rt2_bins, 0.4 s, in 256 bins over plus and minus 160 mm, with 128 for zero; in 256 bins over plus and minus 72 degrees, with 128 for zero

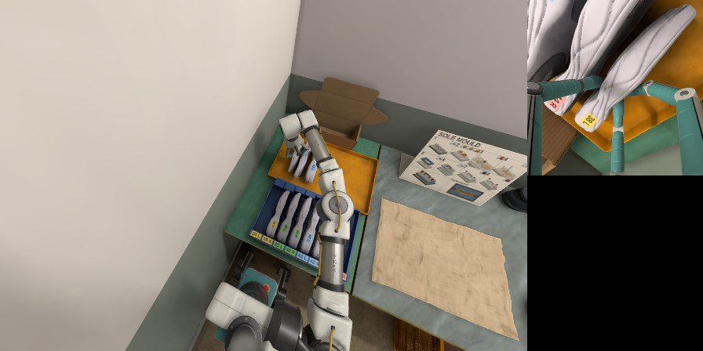R 798 86 73, 27 -16 -95, -15 97 -20, 23, tips 0 -25 198, 8 12 196, -9 11 196. Base. Camera 229 23 903, 40 18 -90, 41 -91 0

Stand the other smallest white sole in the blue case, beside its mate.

0 122 134 182 127 128 127 244 128 128 128 129 126 128 126 125 128 128 128 128
